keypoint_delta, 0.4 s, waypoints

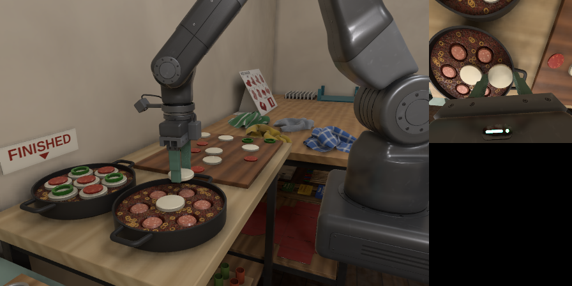R -77 246 604, 0 100 0, 22 0 97, 57. Base. Camera 320, 0 29 96, 100 1 0

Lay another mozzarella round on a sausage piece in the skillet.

R517501410501500502499501493 B500500500
